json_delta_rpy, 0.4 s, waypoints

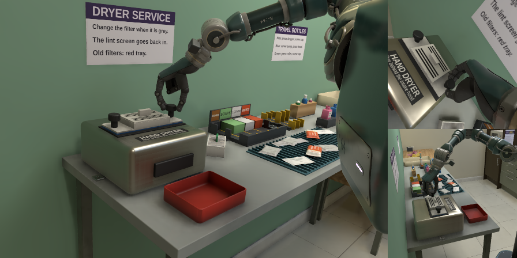R 441 -466 159, -2 -1 -100, 99 -13 -2, 27, tips 14 24 124, 23 66 126, 6 65 126, -10 43 56, -22 42 51. Base. Camera 221 382 372, 17 -94 -30, -98 -20 8

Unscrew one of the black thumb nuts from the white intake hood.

{"arm": {"position": {"x": -0.7, "y": 1.6, "z": 0.3}, "rotation": {"roll": -0.3, "pitch": -0.5, "yaw": -31.1}, "grip": 0.39, "thumb": {"thumb_x": 1.0, "thumb_y": -3.5, "thumb_z": 0.0}, "index": {"index_x": -0.1, "index_y": 5.8, "index_z": 0.0}, "middle": {"middle_x": 0.0, "middle_y": 9.0, "middle_z": -0.6}, "ring": {"ring_x": 0.1, "ring_y": -2.1, "ring_z": 7.3}, "little": {"little_x": 0.8, "little_y": -2.3, "little_z": 7.0}}}
